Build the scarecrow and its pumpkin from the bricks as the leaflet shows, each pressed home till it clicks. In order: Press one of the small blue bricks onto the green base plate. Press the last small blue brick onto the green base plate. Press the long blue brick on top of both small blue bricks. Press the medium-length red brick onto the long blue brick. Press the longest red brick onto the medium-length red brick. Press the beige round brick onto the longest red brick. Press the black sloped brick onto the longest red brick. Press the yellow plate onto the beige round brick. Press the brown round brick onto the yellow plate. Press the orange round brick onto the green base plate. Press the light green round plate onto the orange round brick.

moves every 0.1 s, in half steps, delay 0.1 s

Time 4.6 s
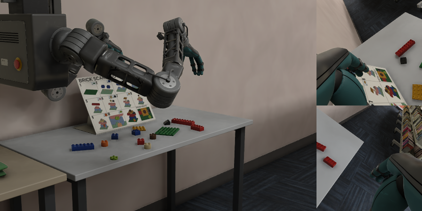C512 R532560712500600500569499573096t515488623i521606624m504606625r487607622e505563619 L446562789500600500431500428096t515512623i521394624m504394625r487393622e375584759

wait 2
Li501500500r500511501
Li502500500m501500500r500542494
Lm502500500r502564467
Li502500500r503553448
Lr503525455
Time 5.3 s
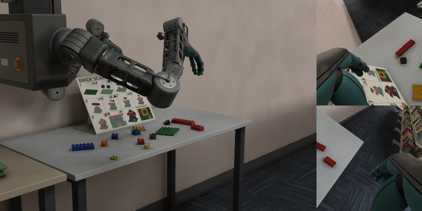C512 R532560712500600500569499573096t515488623i521606624m504606625r487607622e505563619 L446562789500600500431500428096t515512623i523395624m505394625r488435615e375584759

Lr501504475
Lr500500491
Lt500499500i500501500m500501500r500500496
L505510495t500488501i500515501m500512500e492502502
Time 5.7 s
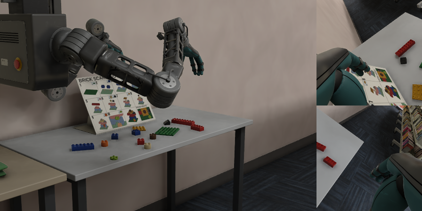C512 R532560712500600500569499573096t515488623i521606624m504606625r487607622e505563619 L446562789500600500431500428096t515512623i524395624m506394625r490460568e375584759

L513528487500502500500e479506505
L523550476t500486501i500513500m500512500e466510512
L533570466500504500500t500488500i500511500m500512500e464516504
L538582461500506500500t500487500i500512500m500512500e474524483
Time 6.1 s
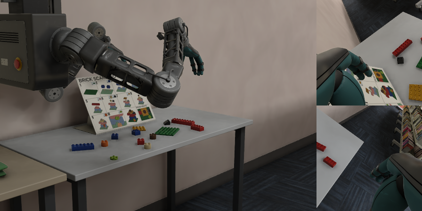C512 R532560712500600500569499573096t515488623i521606624m504606625r487607622e505563619 L449568786499600500430500428078t515500624i524410625m506406625r490460567e371585760

L542588458500506498500t500487500i500512500m500512500e474522483
L543590455498506498500t500495500i500505500m500510500e475518489
L542590458t500497500i500503500m500505500e485518481
L542590460500504500500t500497500m500504500
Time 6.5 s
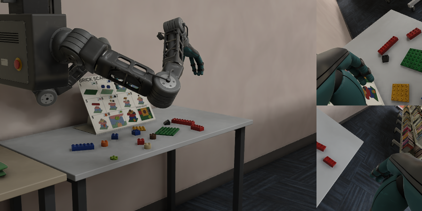C512 R532560712500600500569500573096t515488623i521606624m504606625r487607622e505563619 L458586777500600500427500431050t515486624i524423625m506420625r490460567e366590758

L544590457500506498500
L531566466t500497500i500503500m500503500r500499499e495510489
L513528485500502500500t501491499i499505499m500505499r500500497
L502504502t500499500i499500500m501500500r500499500
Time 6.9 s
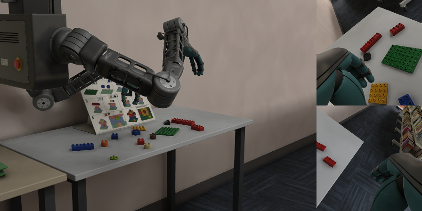C512 R533560711500600500569500573096t515488623i521606624m504606625r487607622e505563619 L466605768500600499425499434045t515483624i524424625m506424625r490460566e365593753

Li500498500r500500501
hold
L496500501 B500500499
L494500508500498500500t500501500 B499500496
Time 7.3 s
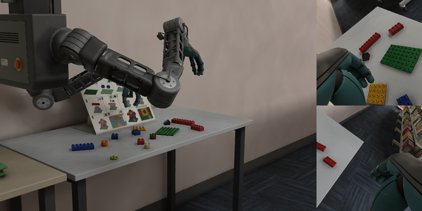C512 R532560712500600500569500573096t515488623i521606624m504606625r487607622e505563619 L467605769499600500425499434043t515482624i523424625m507424625r490460566e365593753

L489500513500496500500 B499500492
L485500516500496500500 B498500488
L480500521500494500500 B498500485
L477500524500492500500 B498500483
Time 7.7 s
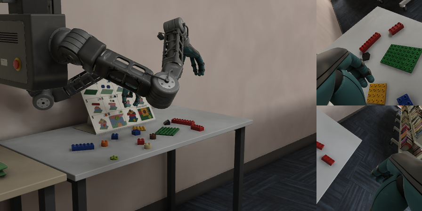C512 R533560708500600500570499571096t515488623i521606624m504606625r487607622e504563616 L467605769500600500425499434044t515482624i524424625m507424625r490460566e365593754

L473500526500492500500 B497500481
L474498528500492500500 B497500479
L472500529500492500500 B497500479
L472500529500492500500 B497500479
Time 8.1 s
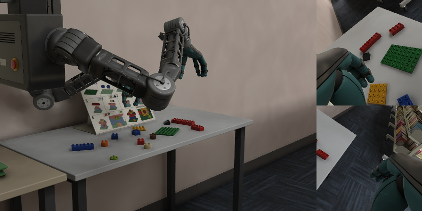C512 R535560698500600500574499567096t515488623i521606624m504606625r487607622e500563608 L466605769500600500425500434044t515482624i524424625m507424625r490460566e365594755

L474500530500492500500 B497499480
L477500526500492500500 B497499482
L482500520500494500500 B497500484
L482500518500496500500 B498500487
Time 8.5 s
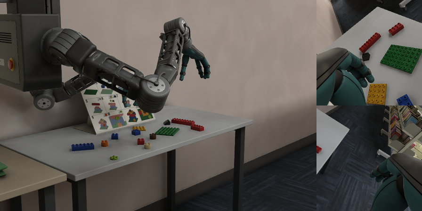C512 R536560688500600500578499562096t515488623i521606624m504606625r487607622e496563600 L467605769500600499425500434044t515482624i524424625m507424625r490460566e365594757

L487500515500496500500 B499500491
L495500507 B499500495
L499500504
L497500503 B500500499
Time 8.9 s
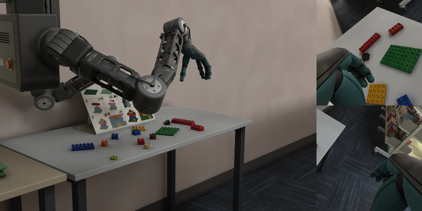C512 R536560683500600500580499560096t515488623i521606624m504606625r487607622e493563596 L467605769500600499425500434044t515482624i524424625m507424625r490460566e365594757

L497500505 B500500497
L495500505502498500500 B499500496
L493500506500496500500 B499500494
L490502508 B499499493
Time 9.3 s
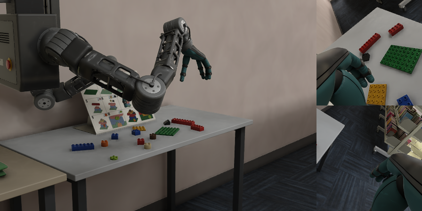C512 R536559682500600500580499559096t515488623i521606624m504606625r487607622e493563595 L467605769500600500425500434044t515482624i524424625m507424625r490460566e365594758

L489500513500496500500 B499499492
L489498515 B498500490
L485500518500496500500 B498500489
L482500518500496500500 B498500488
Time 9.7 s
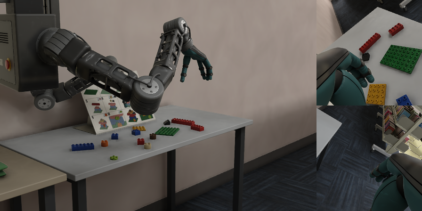C512 R536559677500600500582499557096t515488623i521606624m504606625r487607622e491563592 L467605769500600500425500434044t515482624i524424625m507424625r490460566e365594758

L484500518500494500500 B498500487
L482500520500494500500 B498499486
L480500521500494500500e482496512 B498499485
L478500521500494500500e480494513 B497500484
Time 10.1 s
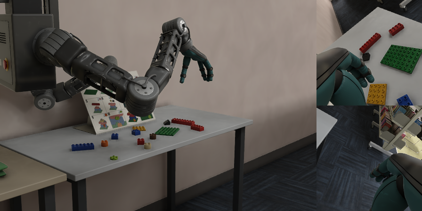C512 R536560670500600500584499554096t515488623i521606624m504606625r487607622e487563587 L467605769500600500425500434044t515482624i524424625m507424625r490460566e365594759

L477500526500494502500 B497499483
L477500526500494500500 B497499483
L479502523500492500500 B497500483
L476500528500492500500 B497499483
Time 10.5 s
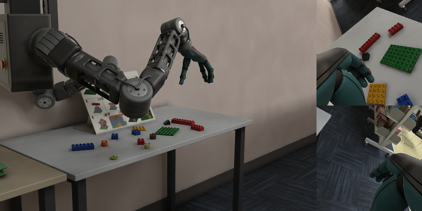C512 R536560661500600500587499550096t515488623i521606624m504606625r487607622e482563580 L467605768500600500425500434044t515482624i524424625m507424625r490460566e365594761

L476500528500494500500 B497499483
L479500523500494500500 B497499482
L477500526500492500500 B498499482
L477500526500492500500 B498499483
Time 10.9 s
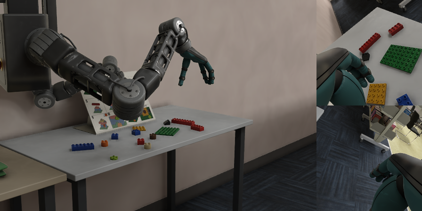C512 R535560652500600500589499545096t515488623i521606624m504606625r487607622e477563574 L466605769500600500425500434044t515482624i524424625m507424625r490460566e365593762

L477500526500494500500 B497499484
L479500523500494500500 B497499484
L478500521500494500500 B497499485
L482500522500494500500 B498499486
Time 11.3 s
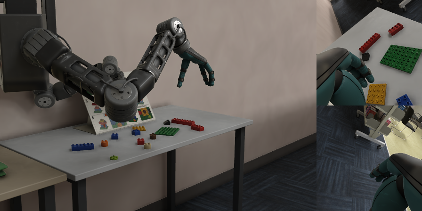C512 R533560643500600500591499540096t515488623i521606624m504606625r487607622e472563568 L466605769500600500425500434044t515482624i524424625m507424625r490460566e365593763

L482500522500494502500 B498499486
L484500520500494502500 B498499487
L484500518500496500500 B498499489
L487500513500496500500 B498499490
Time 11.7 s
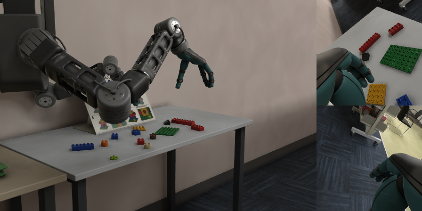C512 R532560635500600500593499537096t515488623i521606624m504606625r487607622e468563563 L467605769500600500425499434044t515482624i524424625m507424625r490460566e365592763

L489500513 B499499491
L490500510500498500500 B499500492
L492500510500498500500 B499500494
L492500510 B499499496
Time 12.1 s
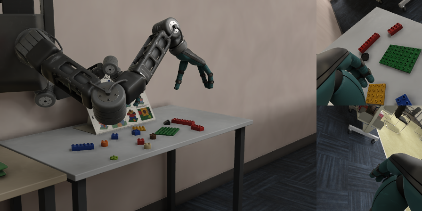C512 R531559630501600500594499534096t515488623i521606624m504606625r487607622e465563560 L467605768500600500425500434044t515482624i524424625m507424625r490460566e365592764

L497500503500498500500 B499500497
L500500500
hold
hold
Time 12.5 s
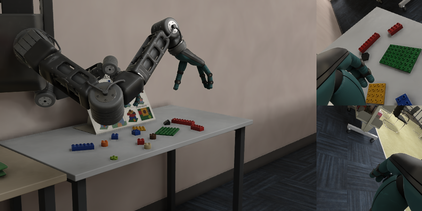C512 R530560628500600500594500533096t515488623i521606624m504606625r487607622e463563559 L466605768500600500425500434044t515482624i524424625m507424625r490460566e365592764

hold
hold
hold
hold
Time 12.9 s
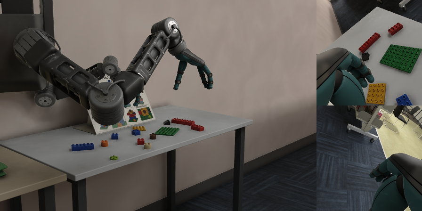C512 R530560629500600500594500533096t515488623i521606624m504606625r487607622e463563559 L467605768500600500425500434044t515482624i524424625m507424625r490460566e365592764

hold
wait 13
Le503510485
Le508526461
R500500500 L500500500e513534446
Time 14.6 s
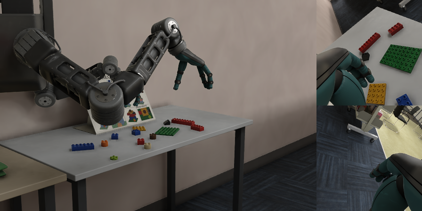C512 R530560629500600500594499533096t515488623i521606624m504606625r487607622e463563559 L467605769500600500425500434044t515482624i524424625m507424625r490460566e365593763

Le515534439
Le517530437
Le519528436
Le519524440
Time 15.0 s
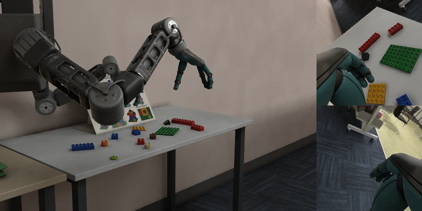C512 R530560629500600500594499533096t515488623i521606624m504606625r487607622e463562559 L466605768499600499425499434044t515482624i524424625m507424625r490460566e368600750

hold
Le505504487
L500498502
hold
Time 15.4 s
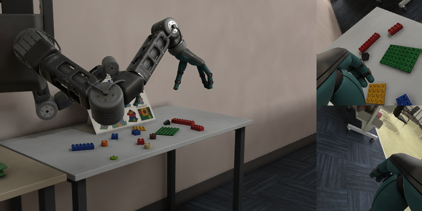C512 R530560629500600500594499533096t515488623i521606624m504606625r487607622e463563559 L466605768499600500425499434044t515482624i524424625m507424625r490460566e371603742

hold
hold
R500492500e500492500 L500492500e498492500
R500478500e500478500 L500478500e498478500
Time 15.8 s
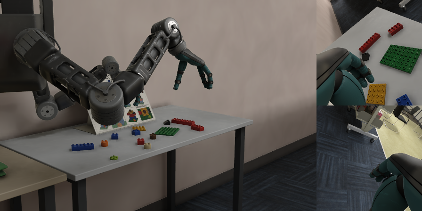C512 R530560629500600500594499533096t515488623i521606624m504606625r487607622e463563559 L467605768499600500425499434044t515482624i524424625m507424625r490460566e371603742

R500462500e500464500 L500462500e500464500
R500452500e502456502 L500452500e502458500
R500446500e505454503 L500446500e504456501
R500452500e502456502 L500452500e502458502
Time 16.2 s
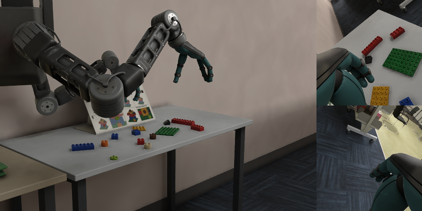C512 R530552629500600500594499533096t515488623i521606624m504606625r487607622e464556559 L466597768499600500425499434044t515482624i524424625m507424625r490460566e371596742

R500460500e500458500 L500458502e500460500
R500470500e497462497 L500468500e495460497
R500482500e495474495 L500484500e491470496
hold
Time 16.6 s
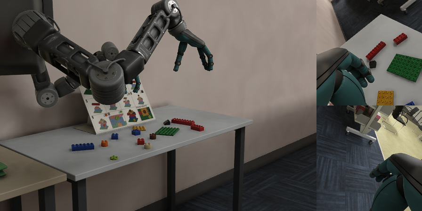C512 R530543629500600500594500533096t515488623i521606624m504606625r487607622e464546559 L466588769499600500425499434044t515482624i524424625m507424625r490460566e372587742

hold
R500500500 L500498500
hold
L502498500
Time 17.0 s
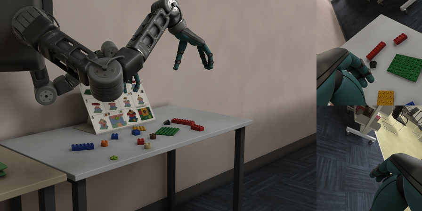C512 R530542629500600500594499533096t515488623i521606624m504606625r487607622e463545559 L466588768499600500425499434044t515482624i524424625m507424625r490460566e371585742

B499499495
B497498485
B494497471
B490495457
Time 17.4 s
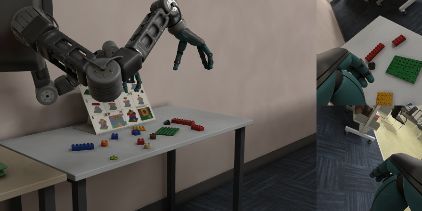C512 R530542625501600500595499531096t515488623i521606624m504606625r487607622e461545557 L469587766499600500424499436044t515482624i524424625m507424625r490460566e373585741

B488493446
B486491437
B485490431
B485488427
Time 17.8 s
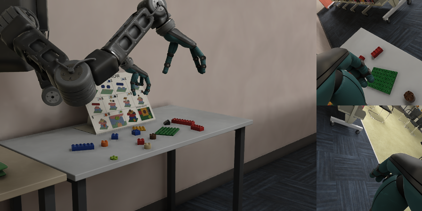C512 R519542597501600500599499516096t515488623i521606624m504606625r487607622e441545540 L481587746499600500414499448044t515482624i524424625m507424625r490460566e382585736

B486487426
L500500498 B487487428
B488488433
B490489441
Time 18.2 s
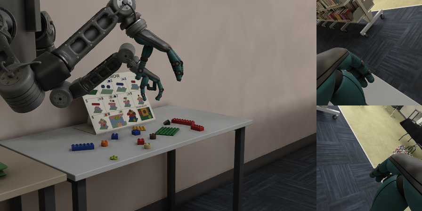C512 R498542558501600500600499494096t515488623i521606624m504606625r487607622e409545520 L494588712499600500405499468044t515482624i524424625m507424625r490460566e395585725

B493490450
B495492461
B496495474
B498497489
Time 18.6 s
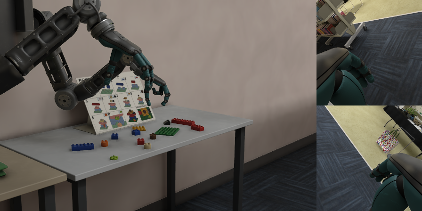C512 R479542534501600500598499478096t515488623i521606624m504606625r487607622e385545511 L499588686499600500401499484044t515482624i524424625m507424625r490460566e404585714

hold
hold
hold
hold
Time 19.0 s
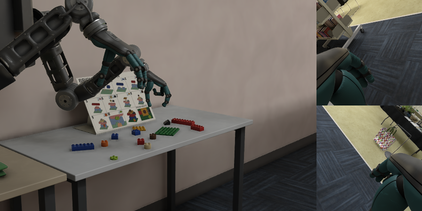C512 R477542531501600500597499476096t515488623i521606624m504606625r487607622e382545510 L499587683499600500401499486044t515482624i524424625m507424625r490460566e404585713

hold
hold
hold
L494508520500496500500
